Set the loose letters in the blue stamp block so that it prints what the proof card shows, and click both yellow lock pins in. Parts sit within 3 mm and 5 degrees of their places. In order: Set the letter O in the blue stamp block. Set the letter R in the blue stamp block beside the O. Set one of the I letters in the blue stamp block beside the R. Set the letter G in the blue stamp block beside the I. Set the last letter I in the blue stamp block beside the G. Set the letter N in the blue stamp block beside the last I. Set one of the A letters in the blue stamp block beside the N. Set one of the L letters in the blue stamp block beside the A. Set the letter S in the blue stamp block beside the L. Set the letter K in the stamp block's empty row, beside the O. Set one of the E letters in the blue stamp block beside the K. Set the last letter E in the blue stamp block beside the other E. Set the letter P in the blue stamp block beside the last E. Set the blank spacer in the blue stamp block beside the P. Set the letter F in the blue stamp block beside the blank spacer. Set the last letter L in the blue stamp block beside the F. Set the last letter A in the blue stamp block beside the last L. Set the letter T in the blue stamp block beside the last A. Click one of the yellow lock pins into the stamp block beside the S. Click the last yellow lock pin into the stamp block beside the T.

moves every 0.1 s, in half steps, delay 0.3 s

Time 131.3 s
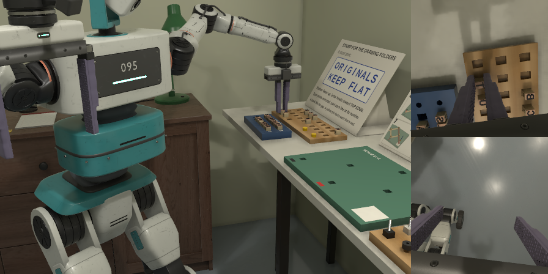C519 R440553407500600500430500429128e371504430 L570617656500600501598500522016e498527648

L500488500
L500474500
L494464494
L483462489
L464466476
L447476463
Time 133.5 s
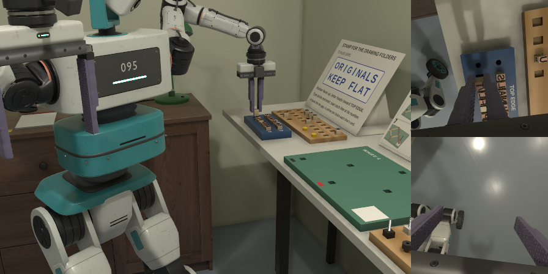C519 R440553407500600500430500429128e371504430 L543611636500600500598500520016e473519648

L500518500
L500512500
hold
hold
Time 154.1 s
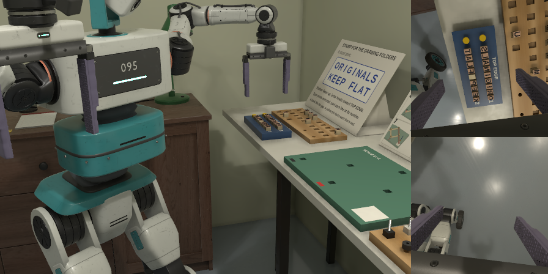C519 R440553407500600500430500429128e371504430 L551591625500600500598500519128e480526650

hold
hold
hold
hold
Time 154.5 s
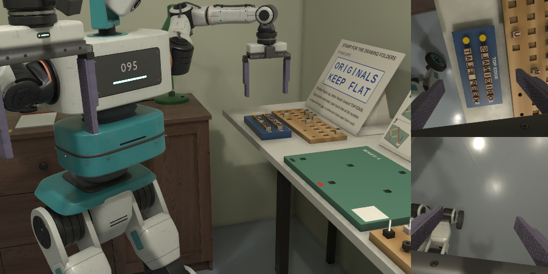C519 R440553407500600500430500429128e371504430 L551591625500600500598500519128e480526650

done
